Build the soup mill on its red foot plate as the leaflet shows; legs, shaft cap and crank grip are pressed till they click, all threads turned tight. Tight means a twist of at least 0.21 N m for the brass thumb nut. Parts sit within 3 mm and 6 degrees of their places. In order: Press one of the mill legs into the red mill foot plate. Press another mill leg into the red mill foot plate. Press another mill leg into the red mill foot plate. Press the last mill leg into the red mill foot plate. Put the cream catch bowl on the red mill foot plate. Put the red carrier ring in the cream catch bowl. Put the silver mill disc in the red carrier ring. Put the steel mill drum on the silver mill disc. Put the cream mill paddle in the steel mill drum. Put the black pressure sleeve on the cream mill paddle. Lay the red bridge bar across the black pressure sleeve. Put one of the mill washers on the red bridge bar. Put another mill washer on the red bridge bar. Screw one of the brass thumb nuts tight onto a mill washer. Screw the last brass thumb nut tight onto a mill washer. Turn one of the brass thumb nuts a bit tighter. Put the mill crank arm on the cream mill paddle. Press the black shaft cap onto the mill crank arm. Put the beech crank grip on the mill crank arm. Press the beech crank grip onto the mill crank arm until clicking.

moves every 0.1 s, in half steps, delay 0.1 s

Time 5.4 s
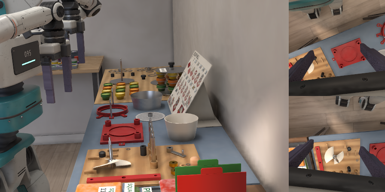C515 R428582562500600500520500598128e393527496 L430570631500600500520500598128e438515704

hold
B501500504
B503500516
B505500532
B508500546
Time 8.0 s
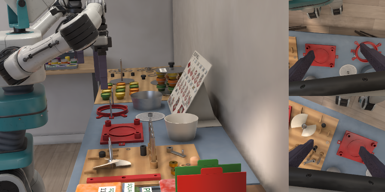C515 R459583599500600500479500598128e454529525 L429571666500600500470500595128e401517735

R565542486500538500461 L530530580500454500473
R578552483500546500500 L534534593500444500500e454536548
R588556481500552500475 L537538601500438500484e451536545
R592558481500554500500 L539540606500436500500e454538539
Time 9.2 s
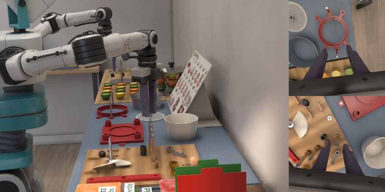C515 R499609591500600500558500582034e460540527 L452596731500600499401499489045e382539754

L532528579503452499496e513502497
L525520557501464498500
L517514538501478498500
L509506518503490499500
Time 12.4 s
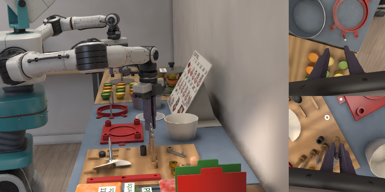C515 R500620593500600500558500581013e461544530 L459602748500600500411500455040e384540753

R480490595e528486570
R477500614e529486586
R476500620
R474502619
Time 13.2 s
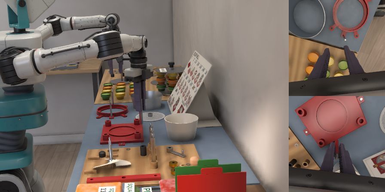C515 R490618637500600499558501581013e469542566 L459602749500600500411500455040e384540753

R483500588
R489500564
R492500543
R496500522
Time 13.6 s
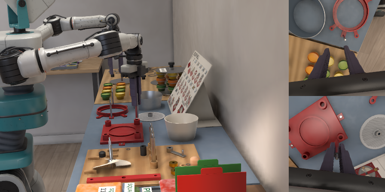C515 R485618657500600499558501581013e467544585 L459602749500600500411500455040e384540753

hold
hold
hold
hold
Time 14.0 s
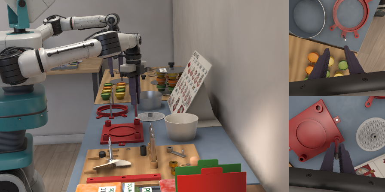C515 R485618660500600500558500581013e466545587 L459602749500600500411500455040e384540753

R500504500
R503510499
R503512499
R503510499
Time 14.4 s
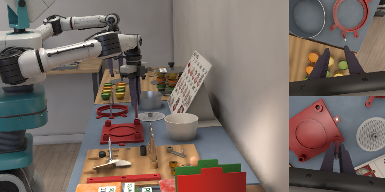C515 R485620660500600500558500581013e466545587 L459602749500600500411500455040e384540753

R500510500
R500512500
R500512500
R500510500
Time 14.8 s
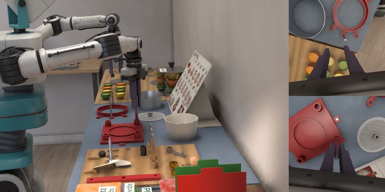C515 R485622660500600500558500581013e466547588 L459602749500600500411500455040e384540753

R500510500
R500510500
R500512500
R500512500
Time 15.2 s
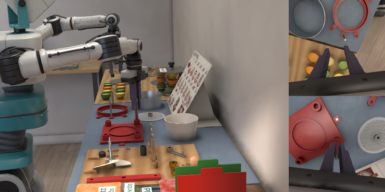C515 R485625660500600500558500581013e466548588 L459602749500600500411500455040e384540753

R500510500
R500508500
hold
hold
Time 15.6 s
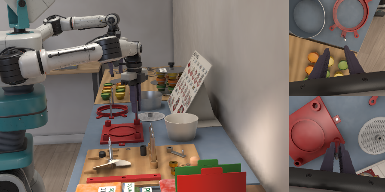C515 R485627660500600500558500581013e467549588 L459602749500600500411500455040e384540753

hold
R500508500
R500516500
R500524500
R500532500e500510504
R500532500e500510500
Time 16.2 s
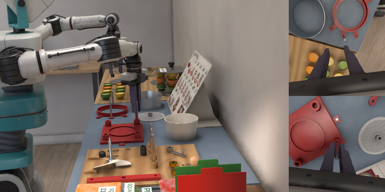C515 R485627660500600500558500581013e466549588 L459602748500600500411500455040e384540753

Re501512498
hold
hold
hold
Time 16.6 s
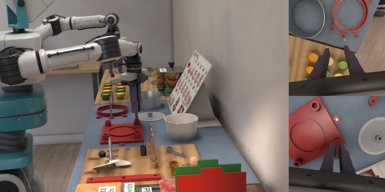C515 R485627660500600500558500581013e466549588 L458602748500600500411500455040e384540753

R501522498
R501512498
R500502500
R500496500 L502500501
R500494500
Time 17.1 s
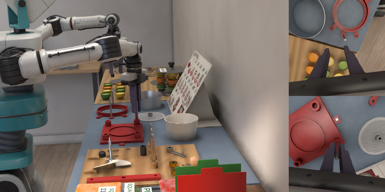C515 R485627660500600500558500581013e466549588 L459602749500600500411500455040e384540753

hold
hold
R500500500
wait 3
R500500500500500500513
hold
hold
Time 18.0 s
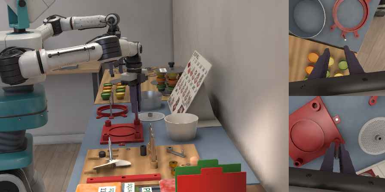C515 R485627660500600500558500581013e466548588 L459602749500600500411500455040e384540753

hold
hold
hold
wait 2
R500478500
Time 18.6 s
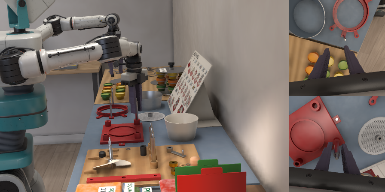C515 R485627660500600500558500581026e466548588 L459602749500600500411500455040e384540753

R501454498
R501434498
R500422496
R504426475
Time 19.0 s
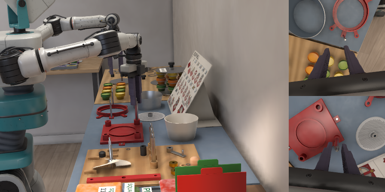C515 R486613659500600500558500581026e466542587 L459602749500600500411500455040e384540753

R508440448499498502503
R514468418
R518494397
R520506387
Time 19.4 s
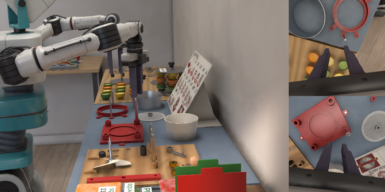C515 R488605646500600500557500582026e467537576 L459602749500600500411500455040e384540753

R520508387500498500503
R518508386e491500397
R518506386
R518504386
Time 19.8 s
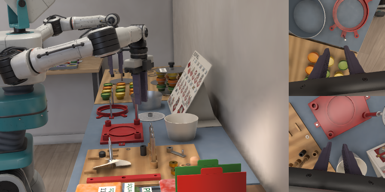C515 R492607620501600501556499583030e467538552 L459602749500600500411500455040e384540753

R518506386499498502503
R519506389
R518506393
R517506403e465506436
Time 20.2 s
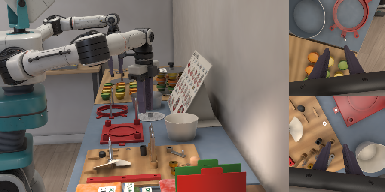C515 R497608596500600501556499583033e462540531 L459602749500600500411500455040e384540753

R514506418
R511502441
R506502461498498499500
R503500481
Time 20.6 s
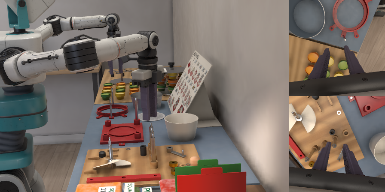C515 R500609579500600501555499583033e454543518 L459602749500600500411500455040e384540753

R501500494
hold
hold
R501516503
R504534502
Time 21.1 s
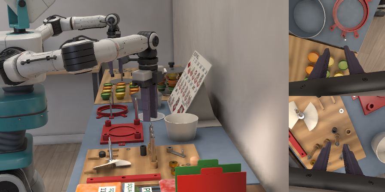C515 R500609578500600500555500584033e454543518 L459602749500600500411500455040e384540753

R504550502
R502560501
R500556500
R500546500
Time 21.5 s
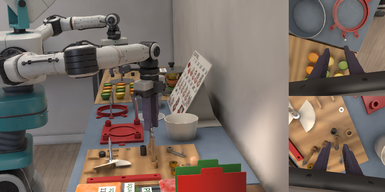C515 R500621578500600500555500584033e455548518 L459602749500600500411500455040e384540753

R500536500
R499528502
R500514500
hold
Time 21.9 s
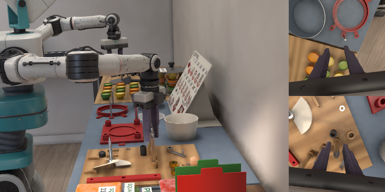C515 R500628578500600500555500583033e456550519 L459602749500600500411500455040e384540753

hold
R500500500500500500467
hold
hold
hold
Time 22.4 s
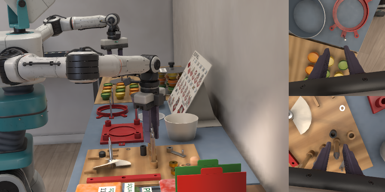C515 R500628578500600500555500584033e456550518 L459602749500600500411500455040e384540753

hold
hold
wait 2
R500482500
R499462502e499482502
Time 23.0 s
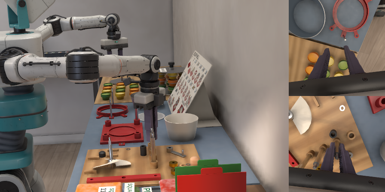C515 R500628578500600500555500584013e456550518 L459602749500600500411500455040e384540753

R496450507e500476504
R489450517e501474507
R472466547e512482521
R456488579
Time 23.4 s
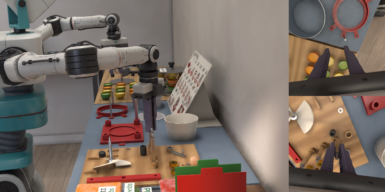C515 R499619580500600500555500584013e455545519 L459602749500600500411500455040e384540753

R447500597
R443502601
R442502603
R441502605e531486578
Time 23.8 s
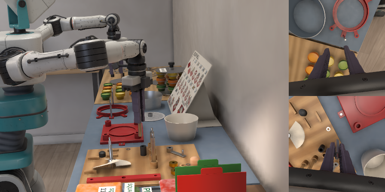C515 R488617600500600500555500584013e462544530 L459602749500600500411500455040e384540753

R441502605e527486585
R442502603e523490589
R442502603
R442500603
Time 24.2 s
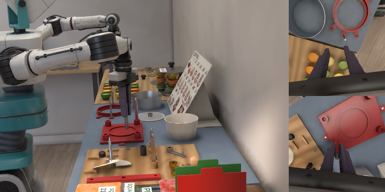C515 R475618623500600499555500583013e468541549 L459602749500600500411500455040e384540753

R443502601
R444502599
R449500589
R458500575
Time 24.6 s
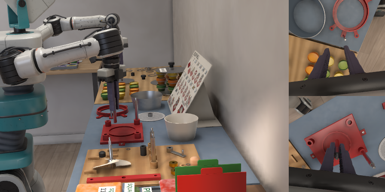C515 R462618645500600499555500583013e469541571 L459602749500600500411500455040e384540753

R470502556
R480500537
R491500518
hold
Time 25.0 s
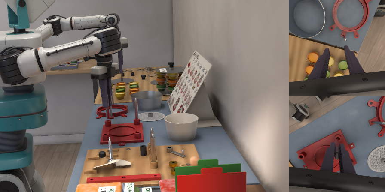C515 R454619659500600500555500584013e466542585 L459602749500600500411500455040e384540753

R500500500
hold
hold
R500504500
R501508498
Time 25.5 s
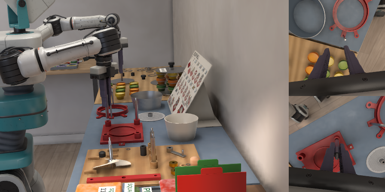C515 R454619659500600500555500584013e466542585 L459602749500600500411500455040e384540753

R500512500
R500512500
R500512500e498498504
R500510500
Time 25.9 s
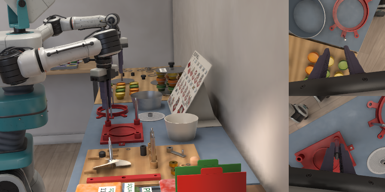C515 R454621659500600500555500583013e466543585 L459602749500600500411500455040e384540753

R500510500
R500510500
R498512499
R498512499
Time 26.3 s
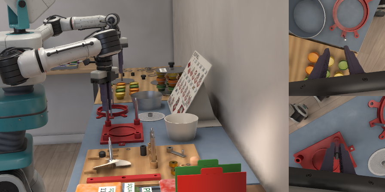C515 R454624659500600500555500583013e466543586 L459602749500600500411500455040e384540753

R500510500
R500510500
R500510500
R500506500
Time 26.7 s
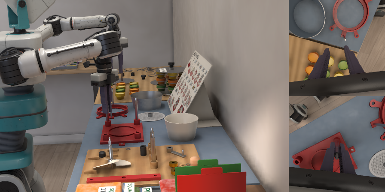C515 R454626659500600500555500583013e466544586 L459602749500600500411500455040e384540753

hold
hold
R500508500
R500518500
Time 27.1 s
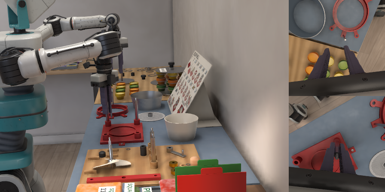C515 R454627659500600500555500584013e467545586 L459602749500600500411500455040e384540753

R500522500
R500530500
hold
hold
hold
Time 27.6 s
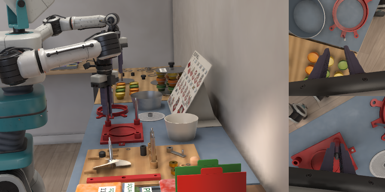C515 R454627659500600500555500583013e467545586 L459602748500600500411500455040e384540753

R498520499
R498510499
R500502500
R500494500
hold
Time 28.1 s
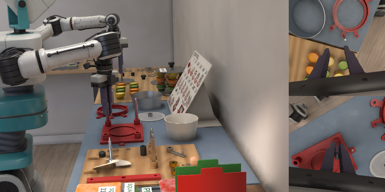C515 R454627659500600500555500584013e467545586 L459603749500600500411500455040e384540753

hold
R500500500
hold
hold
hold
